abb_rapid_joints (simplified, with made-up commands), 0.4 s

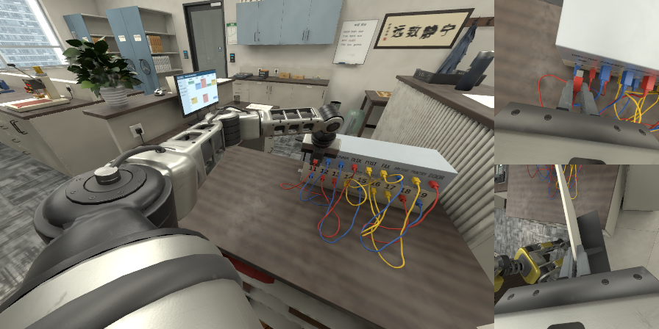R joints 131 65 -121 81 -41 88 -35, 453 -324 328, 4 58 -82, 77 -54 -35, 4. L joints 82 47 -81 76 65 -80 60, 596 346 148, 33 19 -93, 50 -87 0, 14. Torso joints 459. Base. Head 55 35. Camera 91 72 499, 47 67 -57, 82 -57 0
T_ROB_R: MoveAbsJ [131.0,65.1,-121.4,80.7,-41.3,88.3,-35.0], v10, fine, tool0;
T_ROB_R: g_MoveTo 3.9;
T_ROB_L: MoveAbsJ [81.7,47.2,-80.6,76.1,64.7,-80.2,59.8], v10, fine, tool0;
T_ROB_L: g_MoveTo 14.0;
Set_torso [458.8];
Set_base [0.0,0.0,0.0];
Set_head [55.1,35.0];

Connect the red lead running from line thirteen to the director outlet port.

T_ROB_R: MoveAbsJ [131.1,65.0,-121.3,80.4,-40.9,88.7,-34.9], v10, fine, tool0;
T_ROB_R: g_MoveTo 0.0;
T_ROB_L: MoveAbsJ [81.9,46.0,-80.4,73.3,64.8,-79.9,58.6], v30, fine, tool0;
T_ROB_L: g_MoveTo 0.0;
